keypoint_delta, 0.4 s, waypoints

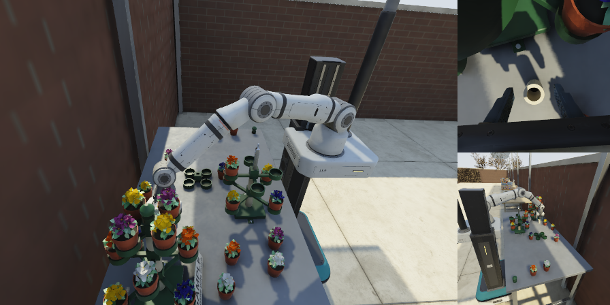R -176 705 534, -3 97 -26, -100 0 9, 60. Base. Camera 1506, 4 55 83, 100 -7 0

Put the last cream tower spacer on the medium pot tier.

R499509499457500504545501496 B500500500
